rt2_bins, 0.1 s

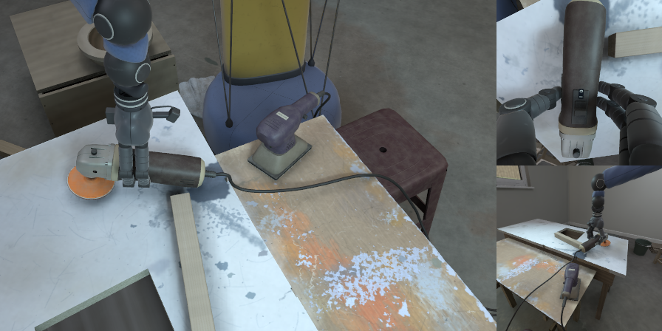R 739 -492 161, -2 -8 -100, 98 -18 -1, 57, tips 0 -39 176, 15 39 179, -15 40 179. Camera 1474 -425 997, -62 14 -77, 22 98 0

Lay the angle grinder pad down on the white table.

0 127 123 124 128 128 128 186 128 128 128 128 128 128 128 128 128
